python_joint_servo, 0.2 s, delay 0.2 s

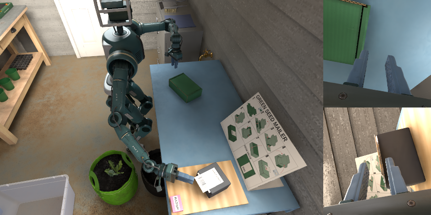R joints -12 61 23 47 -6 31 -24, 413 -807 92, 94 -34 1, 1 0 -100, 28. L joints 89 17 -80 106 92 -99 121, 378 5 147, 0 0 -100, -53 85 0, 28. Torso joints 389. Base. Camera 273 -1117 975, 1 65 -76, 100 -1 0
right.servo_j([-0.205, 1.071, 0.410, 0.821, -0.111, 0.547, -0.414])
right.gripper.move(0.028)
left.servo_j([1.559, 0.297, -1.395, 1.847, 1.606, -1.735, 2.111])
left.gripper.move(0.028)
torso.move(0.389)
base.move(0.000, 0.000, 0.000)

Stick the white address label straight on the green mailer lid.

right.servo_j([0.005, 1.089, 0.253, 0.674, -0.146, 0.594, -0.410])
right.gripper.move(0.025)
left.servo_j([1.559, 0.297, -1.395, 1.848, 1.606, -1.735, 2.112])
